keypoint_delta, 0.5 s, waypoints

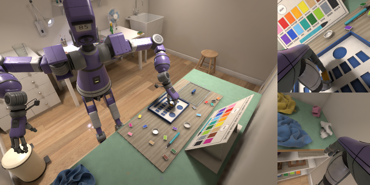R -574 667 421, 0 100 0, 10 0 -100, 96, tips 15 -12 123, 21 106 124, 4 106 125, -13 107 122. L 225 814 800, 0 100 -1, -72 0 70, 14, tips 15 -27 125, 15 -68 126, 7 -45 64, -10 -42 58. Base. Camera 854, -2 65 76, 100 3 0

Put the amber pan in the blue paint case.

R500500500t500500500i500500500r500500500 L500508497510500489491500509t500491498i501508498m500500501r500500500 B500500500
